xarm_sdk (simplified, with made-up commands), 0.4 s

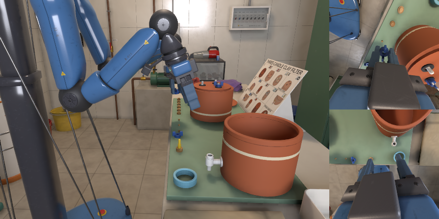R 426 -301 1027, 34 -7 -94, -9 -100 4, 62. L 491 98 953, 7 -3 -100, 100 6 7, 25. Base. Camera 216 -897 1223, 20 92 -33, 98 -22 -1
right.set_servo_cartesian([425.8, -301.4, 1027.3, 177.7, -20.3, -4.4])
right.set_gripper_position(558)
left.set_servo_cartesian([491.4, 97.8, 953.4, 176.1, 1.7, 93.2])
left.set_gripper_position(227)
base.move(0.0, 0.0, 0.0)

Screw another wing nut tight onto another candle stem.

right.set_servo_cartesian([425.6, -301.4, 1027.5, 177.7, -20.3, -4.4])
left.set_servo_cartesian([495.1, 117.8, 1010.9, 166.6, 7.3, 104.8])
left.set_gripper_position(174)
base.move(-0.1, -0.1, 0.0)
